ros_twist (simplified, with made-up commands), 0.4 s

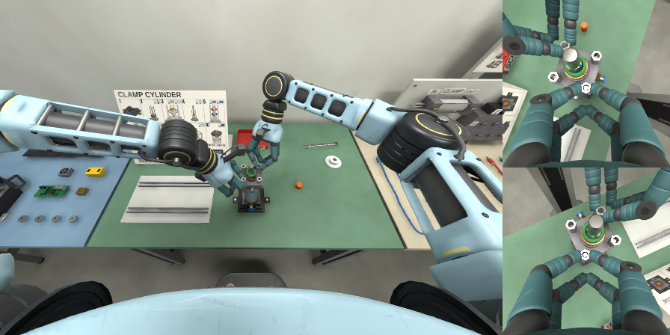R 455 -30 188, -41 19 -89, 41 91 0, 7, tips 19 -12 130, 19 10 130, -19 6 128, -19 -4 128. L 383 41 187, 14 -43 -89, -95 -32 0, 7, tips 18 11 130, 19 -12 130, -19 -5 128, -19 5 128. Base. Head 0 54. Camera 128 0 620, 58 0 -81, 0 -100 0

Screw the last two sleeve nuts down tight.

right_twist: {linear: {x: -0.004, y: -0.009, z: -0.001}, angular: {x: 0.00, y: 0.01, z: -0.42}}
right_gripper: {position: 0.000}
right_thumb: {thumb_x: -0.001, thumb_y: 0.014, thumb_z: -0.012}
right_index: {index_x: 0.000, index_y: -0.016, index_z: -0.023}
right_middle: {middle_x: 0.000, middle_y: -0.018, middle_z: -0.021}
right_ring: {ring_x: 0.000, ring_y: 0.016, ring_z: -0.021}
left_twist: {linear: {x: 0.007, y: 0.001, z: 0.001}, angular: {x: 0.00, y: -0.01, z: -0.43}}
left_gripper: {position: 0.000}
left_thumb: {thumb_x: 0.000, thumb_y: -0.014, thumb_z: -0.010}
left_index: {index_x: 0.000, index_y: 0.020, index_z: -0.022}
left_middle: {middle_x: 0.000, middle_y: 0.021, middle_z: -0.021}
left_ring: {ring_x: 0.000, ring_y: -0.021, ring_z: -0.021}
cmd_vel: {linear: {x: 0.000, y: 0.000}, angular: {z: 0.000}}
head: {pan: 0.00, tilt: 0.00}
